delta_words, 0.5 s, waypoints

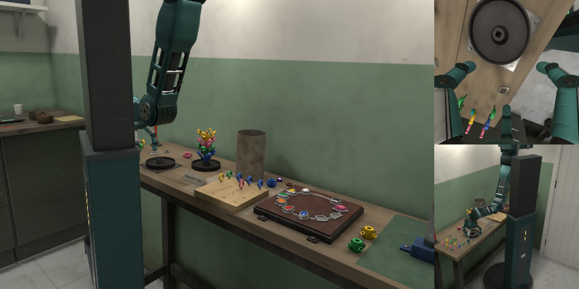R -288 354 1141, 8 100 2, -74 7 -67, 120, tips 0 -69 153, 58 34 153, -59 34 153. Base. Camera 1254, 1 27 96, 100 -3 0

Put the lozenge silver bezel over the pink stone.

R left 37 down 20 away 20 tipnear 1 ccw 6 tipleft 4 close 37t500514499i481489500m519489499 B500500500
